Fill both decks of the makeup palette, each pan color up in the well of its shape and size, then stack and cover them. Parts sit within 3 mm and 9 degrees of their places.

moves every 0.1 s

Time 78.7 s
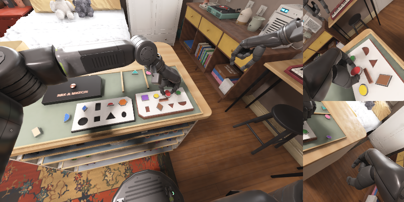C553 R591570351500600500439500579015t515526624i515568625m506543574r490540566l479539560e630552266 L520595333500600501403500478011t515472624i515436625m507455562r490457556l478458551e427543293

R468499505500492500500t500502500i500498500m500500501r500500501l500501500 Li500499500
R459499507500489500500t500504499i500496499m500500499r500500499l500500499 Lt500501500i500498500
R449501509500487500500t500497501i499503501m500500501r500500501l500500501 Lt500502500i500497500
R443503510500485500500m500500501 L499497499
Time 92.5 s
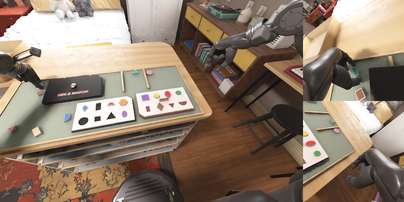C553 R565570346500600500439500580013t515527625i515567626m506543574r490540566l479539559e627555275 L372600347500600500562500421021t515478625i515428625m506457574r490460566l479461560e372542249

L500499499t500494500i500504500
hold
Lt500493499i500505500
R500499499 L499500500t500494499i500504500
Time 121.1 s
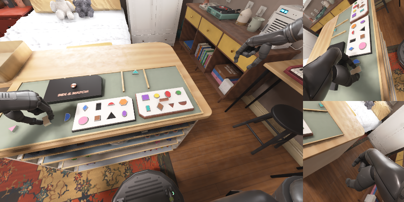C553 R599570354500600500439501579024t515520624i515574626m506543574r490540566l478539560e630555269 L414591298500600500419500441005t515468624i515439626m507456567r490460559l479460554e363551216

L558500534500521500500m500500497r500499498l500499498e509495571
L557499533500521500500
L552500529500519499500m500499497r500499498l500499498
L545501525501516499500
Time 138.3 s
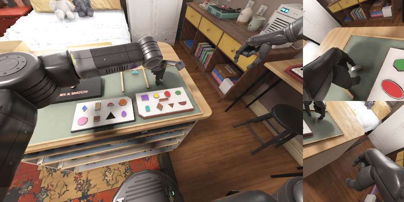C553 R598570353500600499439501579024t515520624i515574626m506543574r490540566l478539560e629554268 L512598355500600500462500407016t515476624i515430625m506457573r490460566l479461560e432546294

L496496491
L497496491
L496497492
L497497493
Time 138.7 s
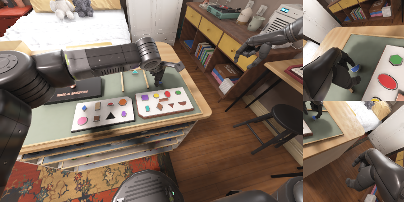C553 R598570353500600499439501579024t515520624i515574626m506543574r490540566l478539560e629554268 L511597352500600500462500407016t515476624i515430625m506457573r490460566l479461560e430546294

L498494496
L501492501
L503492507
L503495508
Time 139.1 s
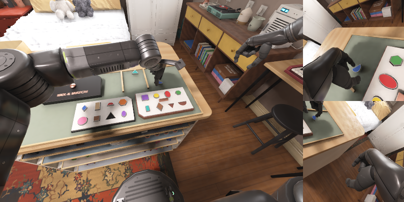C553 R598570354500600499439501579024t515520624i515574626m506543574r490540566l478539560e629554268 L511595352500600500462500407016t515476624i515430625m506457573r490460566l479461560e430545294

L501497504
hold
hold
hold
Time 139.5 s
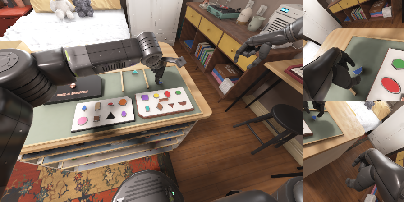C553 R598570353500600499439501579024t515520624i515574626m506543574r490540566l478539560e629554268 L512595354500600500462500407016t515476624i515430625m506457573r490460566l479461560e431545294

L499506501500502500500
L500513502500504500500
L500514501
L499508500
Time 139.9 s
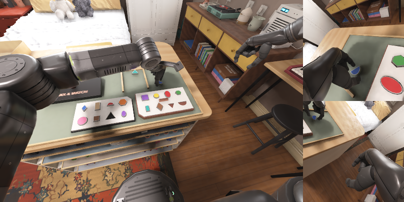C553 R598570353500600499439501579024t515520624i515574626m506543574r490540566l478539560e629554268 L512599354500600500459500409016t515476624i515430625m506457573r490460566l479461560e431548294

L499503499
hold
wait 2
Lt500496500i500504500
hold
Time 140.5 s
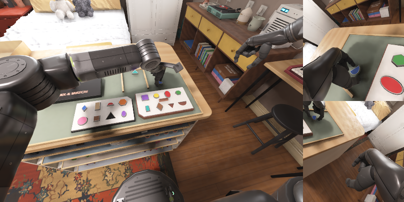C553 R598570354500600499439501579024t515520624i515574626m506543574r490540566l478539560e629554268 L512600355500600500459500409014t515474624i515431625m506457574r490460566l479461560e431548294

Lt500496500i500505500
Lt500496500i500506500
hold
Lt500497500i501507499
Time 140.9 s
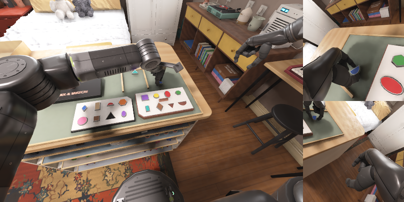C553 R598570354500600499439501579024t515520624i515574626m506543574r490540566l478539560e629554268 L512600355500600500459500409009t515469624i515434626m506457574r490460566l479461560e431548294

Lt500497500i501508499
Lt500497500
Lt500501500i500502500
L499498498t500497499i501506498l500500499
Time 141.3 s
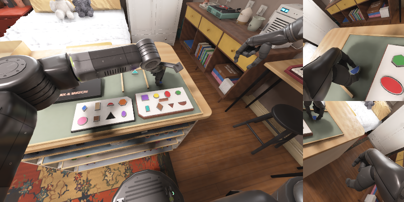C553 R598570354500600499439501579024t515520624i515574626m506543574r490540566l478539560e629554268 L512600355500600500459500409006t515468624i515436626m506457574r490460566l479461560e431548294

L499488497t500492498i501510497m500500497r500500497l500500497
L501477494500498500500i501509497e502484499
L505468482500491500500t501491497m500500497r500500497l501500497
L510466467500484500500i501507498m500500497r500500497l501499498
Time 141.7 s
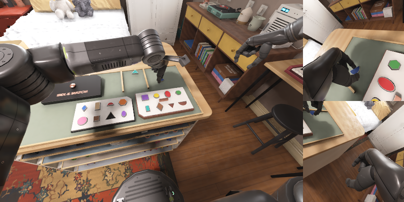C553 R598570353500600499439501579024t515520624i515574626m506543574r490540566l478539560e629554268 L513590349500600500467500406004t515468624i515439625m506457570r491460562l479461556e432542294

L516472452500476500500m500500497l501499498
L519480442500471500500m500500497r500500497l500500498e528474498
L518490443500471500500e534479498
L515496450500474501500t501492498m500500497r499500497l500500498e536486498
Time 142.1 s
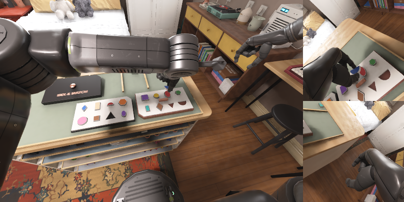C553 R598570354500600499439501579024t515520624i515574626m506543574r490540566l478539560e629554268 L520584328501600501505501400004t515467624i515438625m506457567r491460559l479460554e440532293

L511499461500480501500e531492498
L508499472500486500500m500500497r500499498l500499498
L504499484499492500500
hold
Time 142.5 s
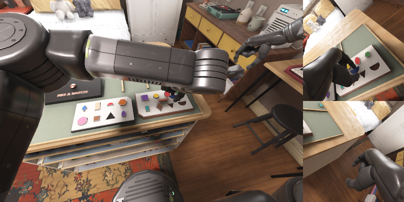C553 R598570354500600499439501579024t515520624i515574626m506543574r490540566l478539560e629554269 L523584318500600500523500403004t515467624i515438625m506456564r490459557l479459552e449530292

Lm500499499r499498499l500499499
hold
hold
B500496500
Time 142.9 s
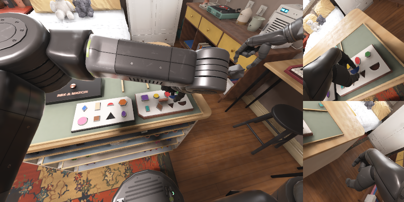C553 R598570354500600499439501579024t515520624i515574626m506543574r490540566l478539560e629554269 L523584318500600500523500403005t515467624i515438625m506456563r490458556l478458551e449530292

B500486500
B500475500
B500470500
B500473500
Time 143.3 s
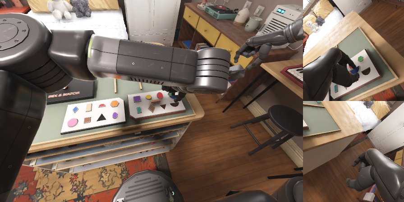C553 R599571354500600499439501579024t515520624i515574626m506543574r490540566l478539560e627554268 L524584318500600500523500403005t515467624i515438625m506455563r490458556l478458551e448530292

B500485500
hold
hold
hold
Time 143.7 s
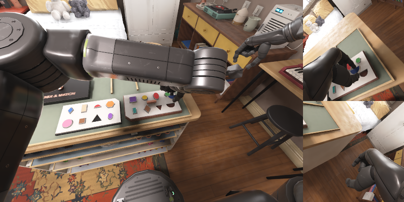C553 R598569354501600500439501579024t515520624i515574626m506543574r490540566l478539560e630554269 L523584318500600500523500403005t515467624i515438625m506455563r490458556l478458551e449530292

hold
hold
hold
hold
